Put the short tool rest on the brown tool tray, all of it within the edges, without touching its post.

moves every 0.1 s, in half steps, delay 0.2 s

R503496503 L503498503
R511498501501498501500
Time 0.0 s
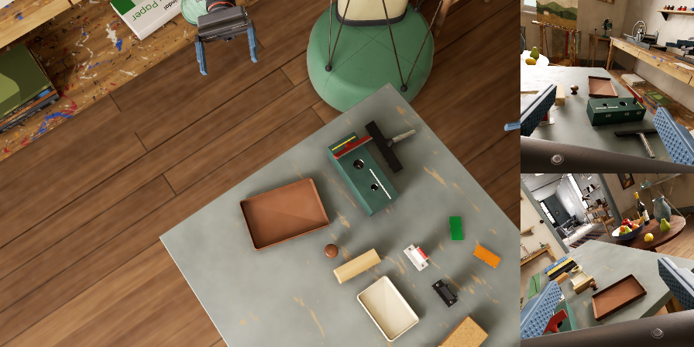C572 R466758397513507401403522489110e427859511 L618767346401507484485504599110e723837442

R523502498503498503500
R541510492507496505500
R563516486510492508500
R587522480515488511500
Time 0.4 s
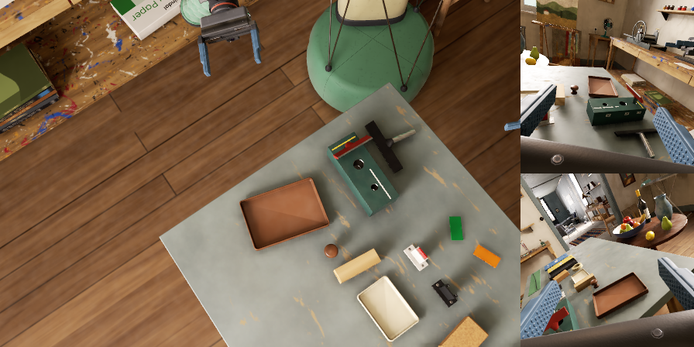C572 R468758397514509401403521488110e426859510 L618767346401507484485504599110e723837442

R607530475518484514500
R617538471522482515500
R625544467525480518500
R622546467527480518500
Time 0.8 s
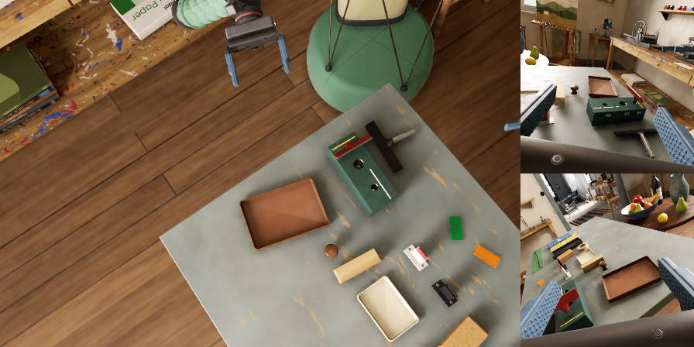C572 R487764392521521404403516482110e422851504 L618767346401507484485504599110e723837442

R613548467527478518500
R608552464529476520500 L503496503
R601556462530474521500
R591556463530474521500
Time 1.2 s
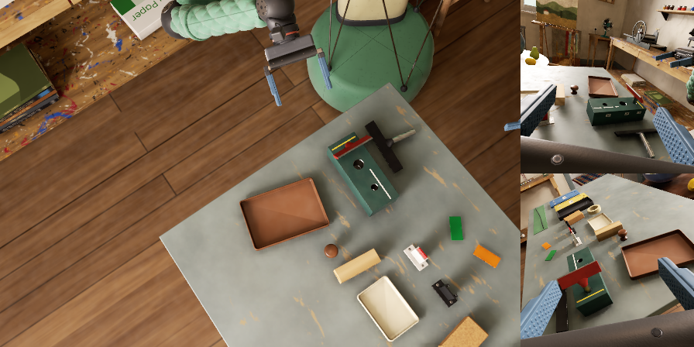C572 R511775384530541414405507471110e417837486 L618767346401507484485504599110e723837442

R575554467530476521500
R554546473526480517500
R536536478521482514500
R523528484516486512500 L500496503
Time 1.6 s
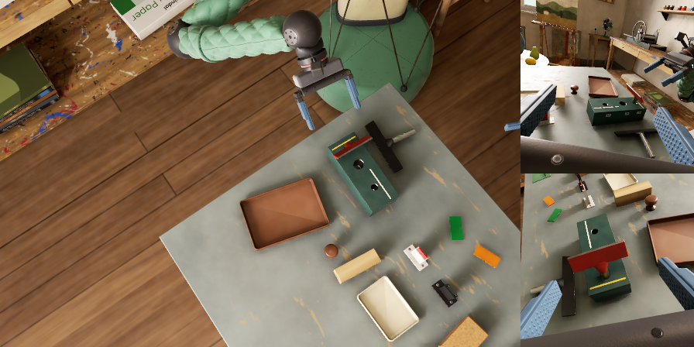C572 R527787376535563430410501456110e424832466 L618767346401507484485504599110e723837442

R513518491511492509500
R509508495507496505500
hold
R501498501
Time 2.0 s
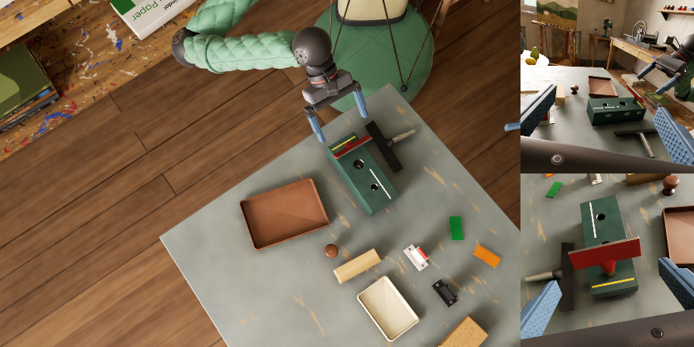C572 R532793373535572440414500449110e428830458 L618767346401507484485504599110e723837442

hold
L503496503
hold
hold
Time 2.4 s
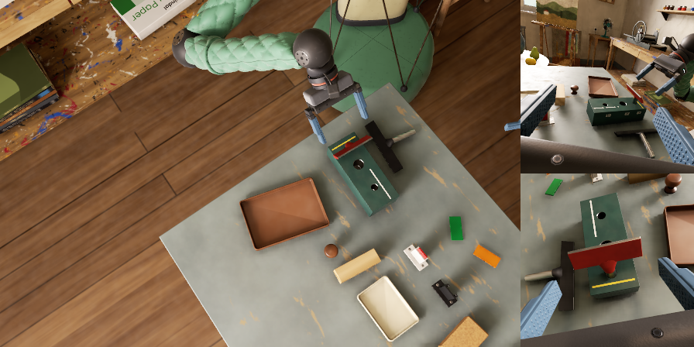C572 R532793372535573441414500448110e429830457 L618767346401507484485504599110e723837442

R501494504 L500498503
hold
hold
hold
R504504496
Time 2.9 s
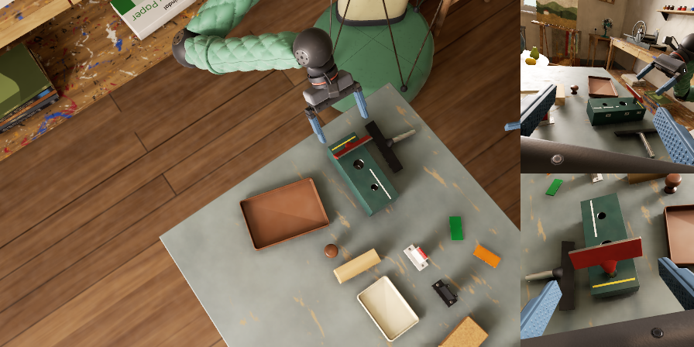C572 R532793373535573441414500449110e429830457 L618767346401507484485504599110e723837442

R509512489
R516524480
R518530473
R517532474499500499500
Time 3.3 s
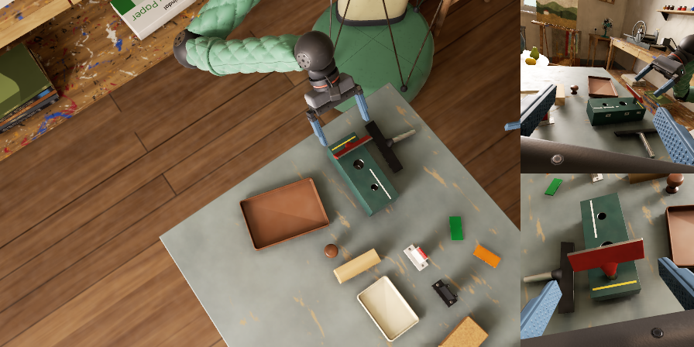C572 R533795371535573441414500448110e430830457 L618767346401507484485504599110e723837442

R515526478
R512518486
R506508492
R503502497
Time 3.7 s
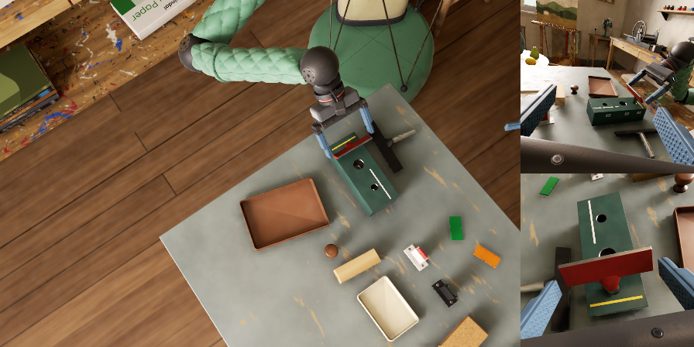C572 R537801365536572441414500448110e433834456 L618767346401507484485504599110e723837442

hold
hold
R500496503500500500475
hold
hold
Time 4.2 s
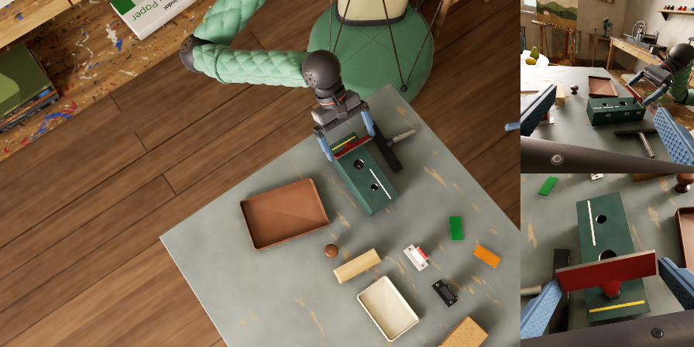C572 R537803365536572441414500448110e434835456 L618767346401507484485504599110e723837442

hold
R501498501
hold
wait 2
R501492501
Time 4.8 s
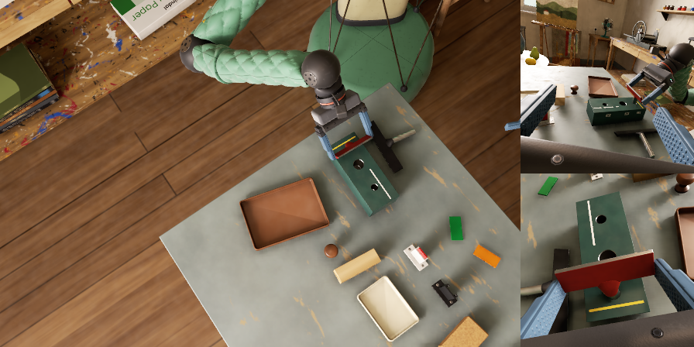C572 R537802365536572441414500448099e434835456 L618767346401507484485504599110e723837442

R501482501
R501466501
R500452503
R501440504
R501438504e517482465
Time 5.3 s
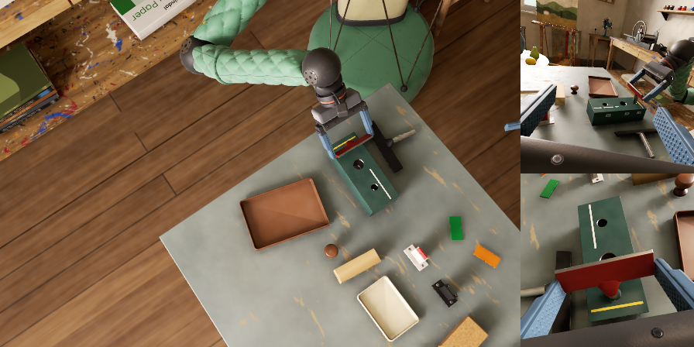C572 R537799364536573441414500448099e434834454 L618767346401507484485504599110e723837442

R501448501
R501462501
hold
R500490503
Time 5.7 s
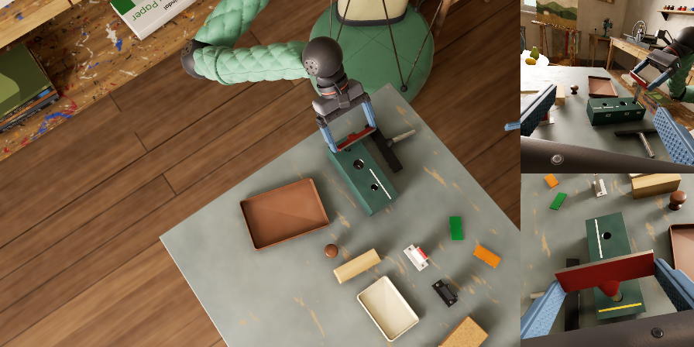C572 R537789365536572441414500448099e436829448 L618767346401507484485504599110e723837442

hold
hold
R497496500497494506500
R492494497494486511500
R485490492491476517500
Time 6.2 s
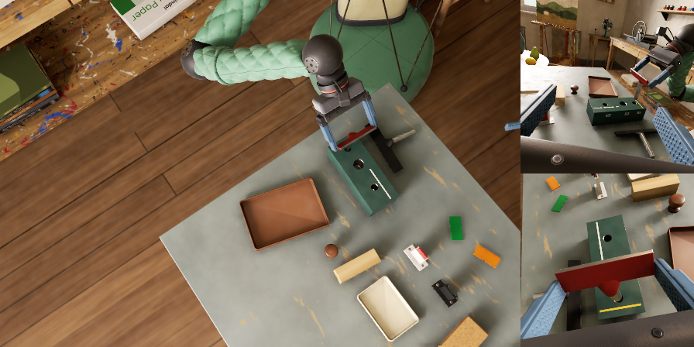C572 R537787365536572441415500448099e436828447 L618767346401507484485504599110e723837442

R478488488489468524500
R467488482484456533500
R460490477480448540500
R453492472478442544500
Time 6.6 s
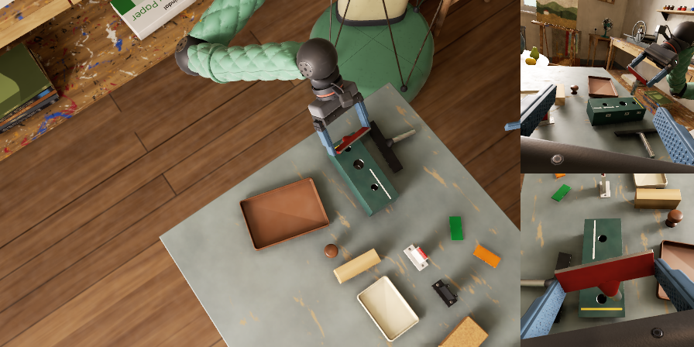C572 R533786362536574443427484433099e433824448 L618767346401507484485504599110e723837442

R449494471478440547500
R445500466477436548500
R444504465477436548500
R443510468478438547500e485482511
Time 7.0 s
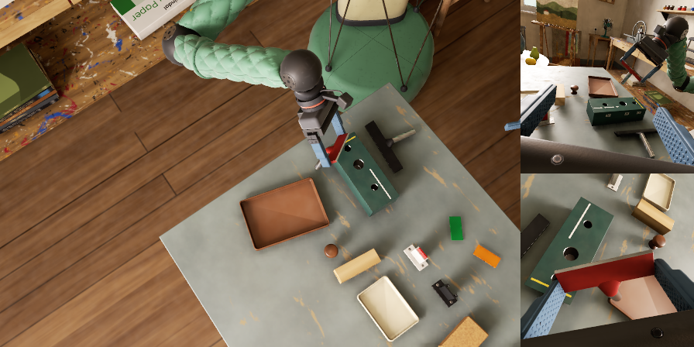C572 R523786356535577447470455416099e425815451 L618767346401507484485504599110e724837442

R445510466477438548500e487484509
R446518468477438548500
R448522467477436548500
R448528469477436548500
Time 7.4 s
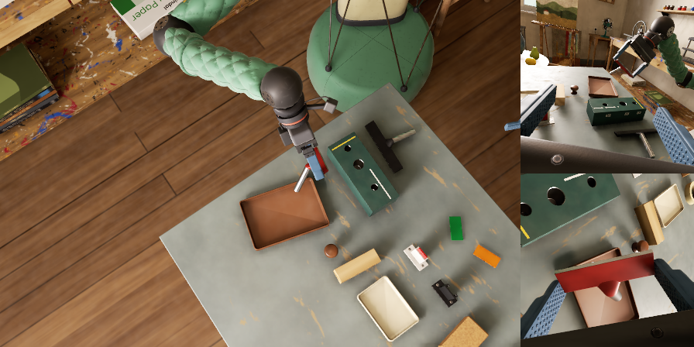C572 R513788349532580449519442421099e420809455 L618767346401507484485504599110e723837442

R452530471477438548500
R456534473477438548500
R460538474477438548500
R467546479477438548500
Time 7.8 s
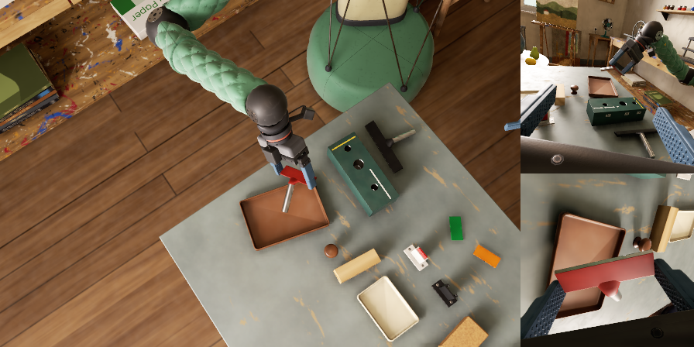C572 R501796341527582449573449455099e416805458 L618767346401507484485504599110e723837442

R471548483477440546500
R478546488480444543500
R485544492481450539500
R492536497484460530500
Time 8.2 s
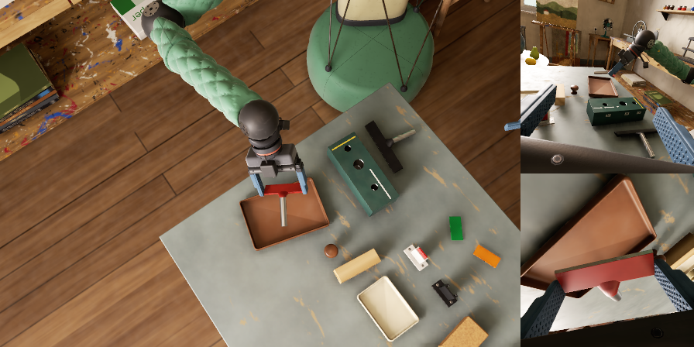C572 R494806337522582447597474500099e413803462 L618767346401507484485504599110e724837442

R497530500488468525500
R500520500491478517500
R501514501494486511500
hold
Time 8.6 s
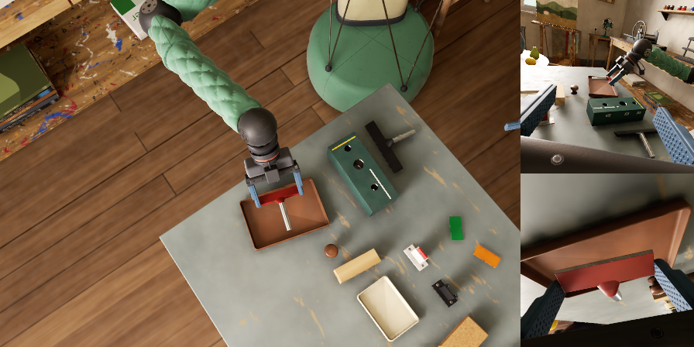C572 R492814335520581445596496529099e412803466 L618767346401507484485504599110e724837442

hold
hold
hold
hold
R503494503
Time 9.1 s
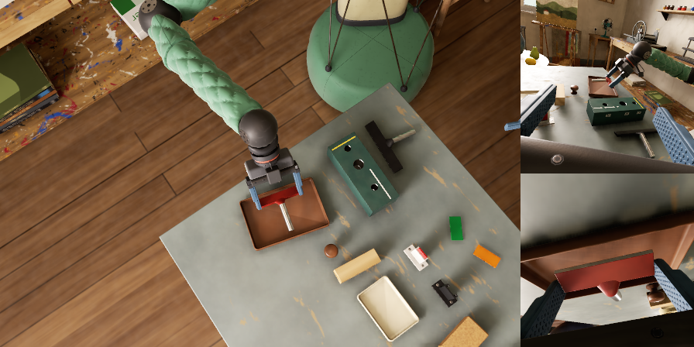C572 R492816335519581444595500533099e411803466 L618767346401507484485504599110e723837442

R504492502
hold
R501494501
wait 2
R501504504499500501500
R500512506
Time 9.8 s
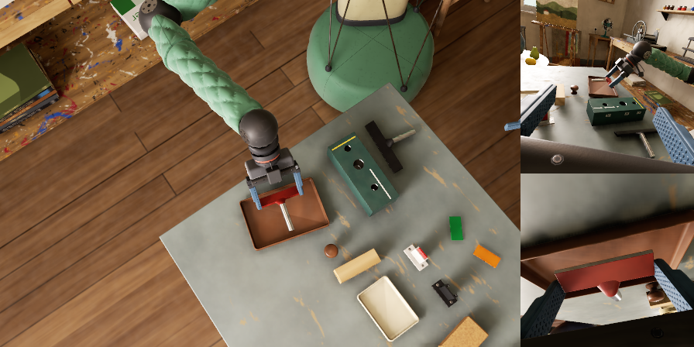C572 R492816335519581444595500532099e411803466 L618767346401507484485504599110e723837442

R500520506
R501520504
R503516503
R501508501499500501500
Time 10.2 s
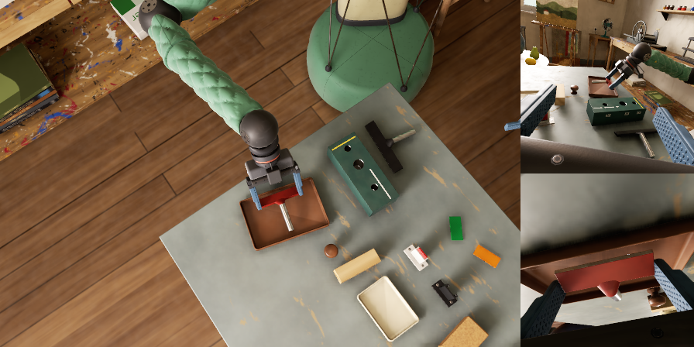C572 R492818336519581444595500532099e411804467 L618767346401507484485504599110e723837442

R501502501
hold
hold
R501500501500500500510
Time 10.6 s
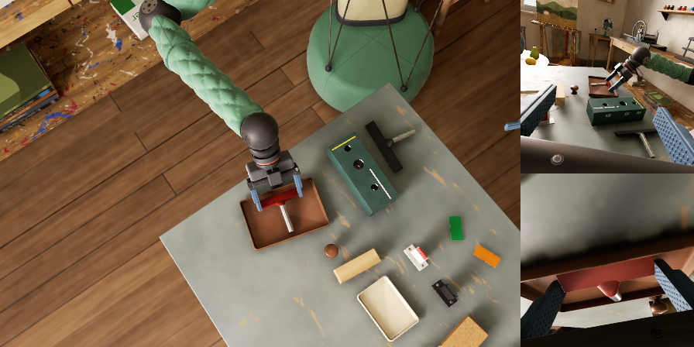C572 R492822336519580444595500532099e411805468 L618767346401507484485504599110e723837442

hold
hold
hold
R501490504
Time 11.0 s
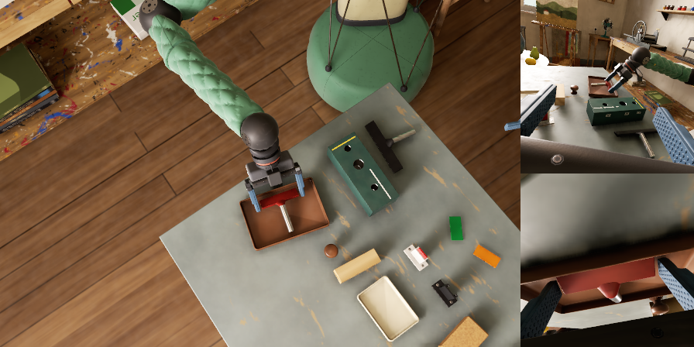C572 R492822336519581444595500532109e411805468 L618767346401507484485504599110e723837442

R500482506
R498470510
R497456514
R496438520
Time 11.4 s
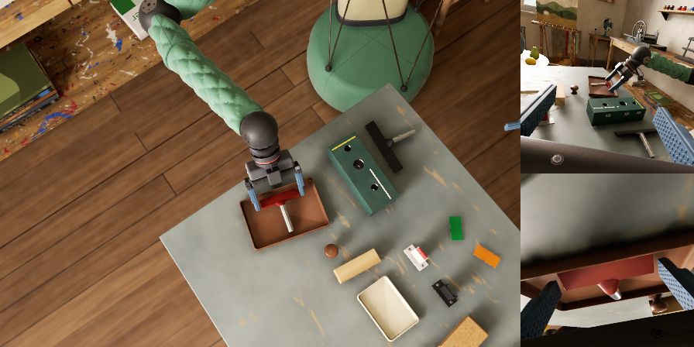C572 R492820336519580444595500532109e411804468 L618767346401507484485504599110e723837442

R495420527
R491414532
R490420534
R493434528
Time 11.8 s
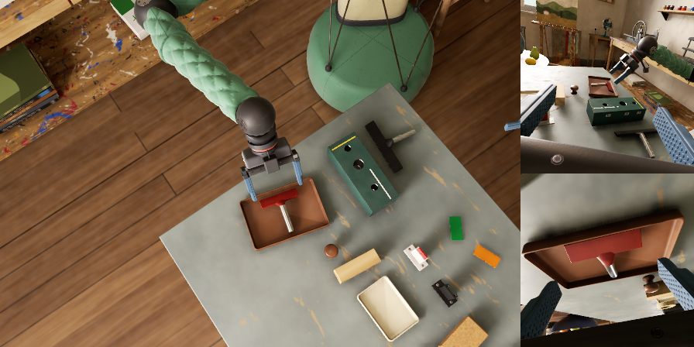C572 R490807340519580443595500532109e409800469 L618767346401507484485504599110e723837442

R498454521
R498472513
hold
hold
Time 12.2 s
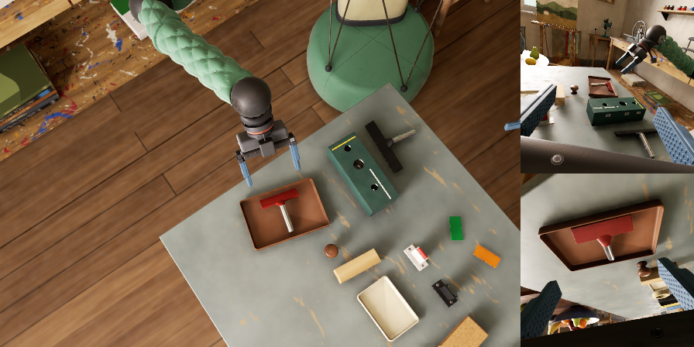C572 R489796345519580444595500532109e407795471 L618767346401507484485504599110e723837442

hold
hold
hold
hold
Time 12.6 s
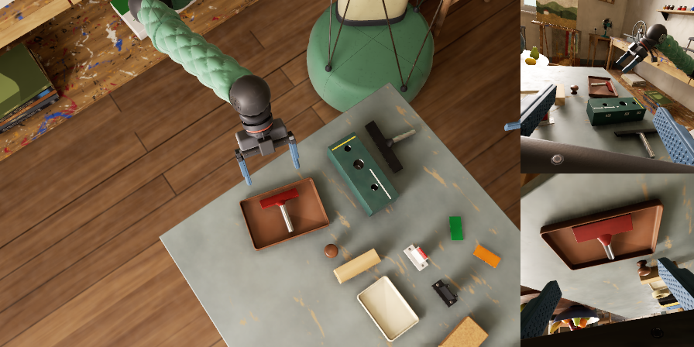C572 R489795346519580444595500532109e406794471 L618767346401507484485504599110e723837442

hold
hold
hold
hold
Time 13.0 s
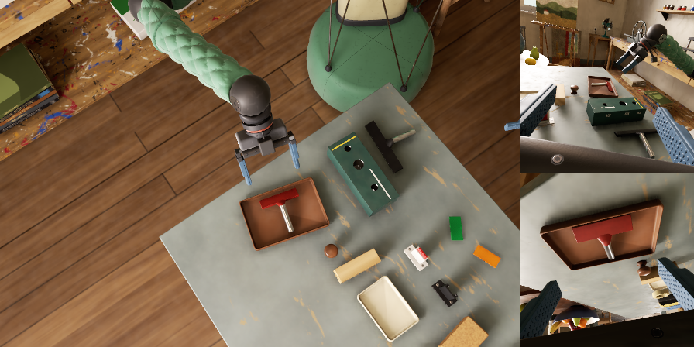C572 R489796346519580444595500532109e406794471 L618767346401507484485504599110e723837442

done
